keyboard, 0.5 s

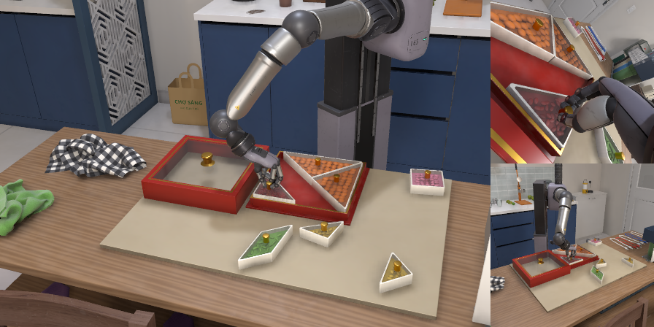R 20 788 1220, 6 100 -3, 96 -7 -26, 6, tips 13 27 105, 20 45 106, 6 48 105, -8 36 47. Base. Camera 852, -3 51 86, 100 6 0

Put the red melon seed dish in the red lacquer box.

> f2 x1 thumb -2 -12 4 index 1 8 2 middle 0 6 3
